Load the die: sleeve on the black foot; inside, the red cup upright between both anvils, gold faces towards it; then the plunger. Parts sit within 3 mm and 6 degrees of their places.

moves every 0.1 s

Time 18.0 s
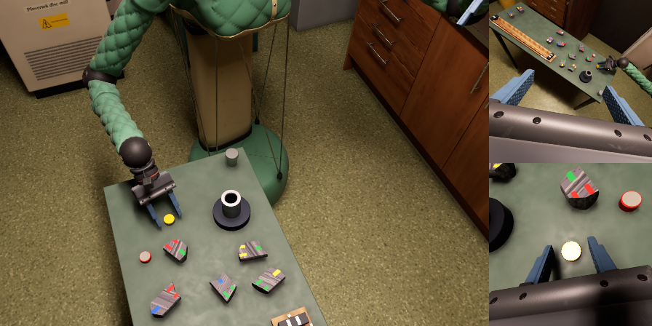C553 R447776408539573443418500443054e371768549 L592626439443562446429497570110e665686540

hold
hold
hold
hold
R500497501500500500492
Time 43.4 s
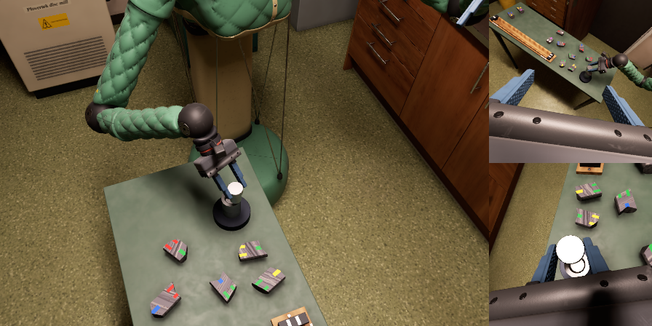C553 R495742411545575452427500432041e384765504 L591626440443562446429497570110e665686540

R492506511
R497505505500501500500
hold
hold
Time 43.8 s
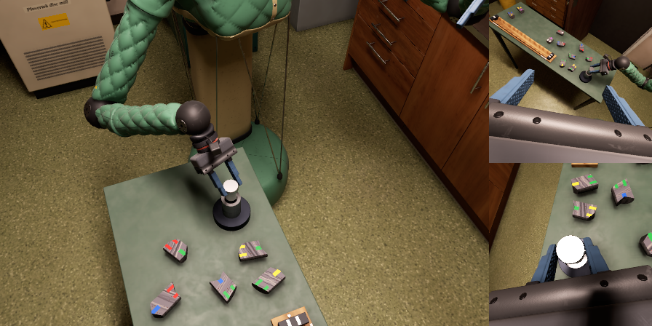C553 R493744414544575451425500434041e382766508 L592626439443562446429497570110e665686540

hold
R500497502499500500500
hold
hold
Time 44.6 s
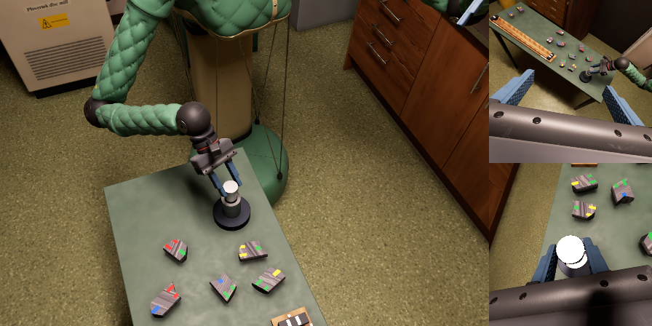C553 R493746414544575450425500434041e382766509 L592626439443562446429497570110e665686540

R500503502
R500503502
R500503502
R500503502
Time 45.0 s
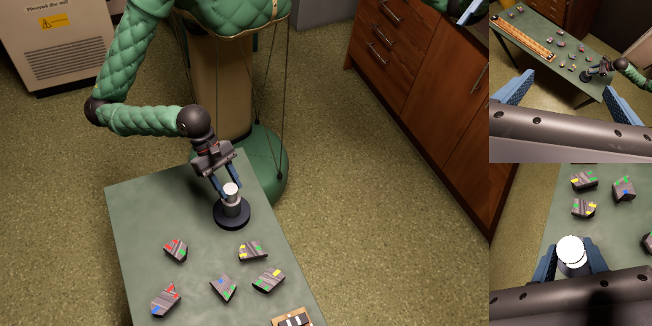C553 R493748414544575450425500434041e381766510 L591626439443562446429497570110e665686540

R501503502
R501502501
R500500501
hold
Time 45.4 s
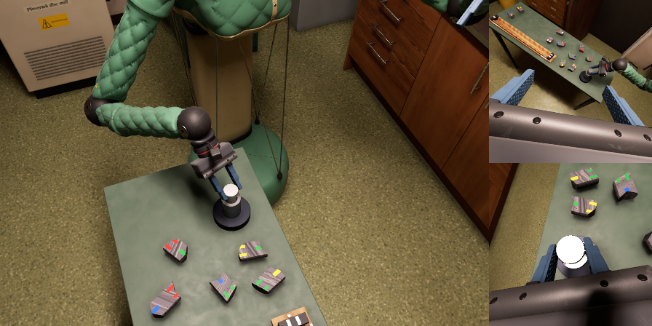C553 R493750414544575450425500434041e381767511 L591626439443562446429497570110e665686540

hold
hold
R500499501500500500525
hold
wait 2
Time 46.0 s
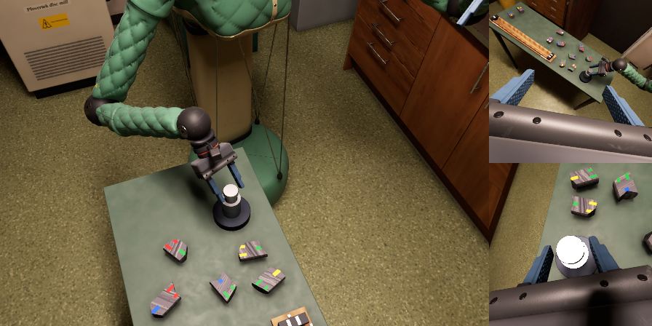C553 R493750414544575450425500434066e381767511 L592626439443562446429497570110e665686540

hold
hold
R500494502
R499487503
R495478505
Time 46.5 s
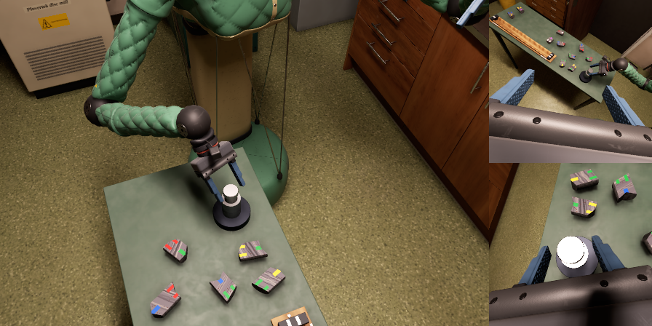C553 R492748414544575450425500434066e381766510 L591626439443562446429497570110e665686540

R487469507
R477462508
R470461509e484487493
R468465508e485488497
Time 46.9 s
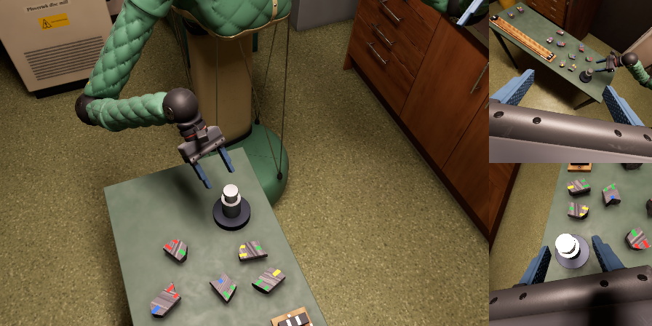C553 R484734417544575450425500434066e375761508 L591626439443562446429497570110e665686540

R470470507
R477478506
R484485505
R491491503
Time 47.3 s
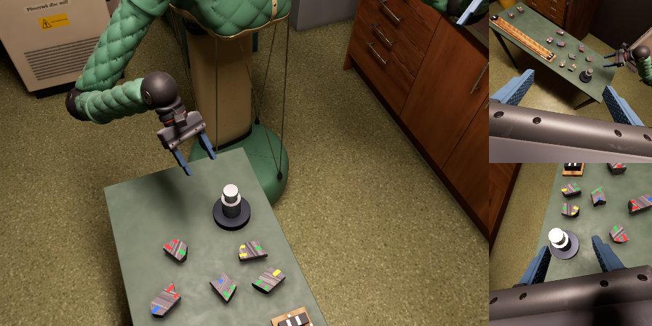C553 R473724419544575450425500434066e369757509 L591626440443562446429497570110e665686540

R496496502
R499498501
hold
hold
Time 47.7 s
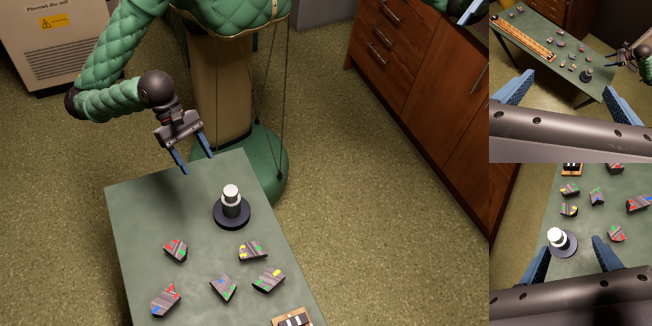C553 R472724419544575450425500434066e368757510 L592626439443562446429497570110e665686540

hold
hold
hold
hold
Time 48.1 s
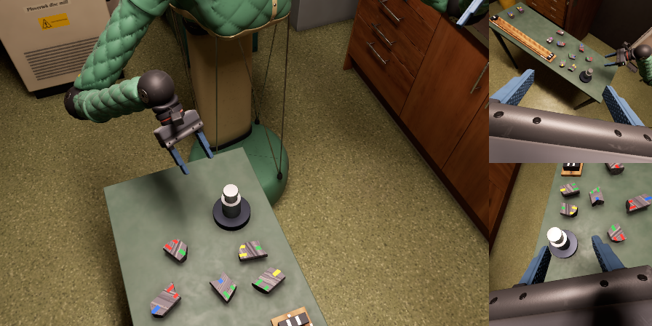C553 R472724419544575450425500434066e368757510 L591626439443562446429497570110e665686540

hold
hold
hold
hold
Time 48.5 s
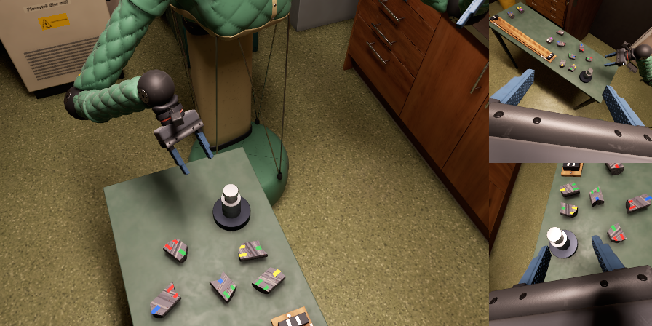C553 R472724419544575450425500434066e368757510 L591626439443562446429497570110e665686540

done
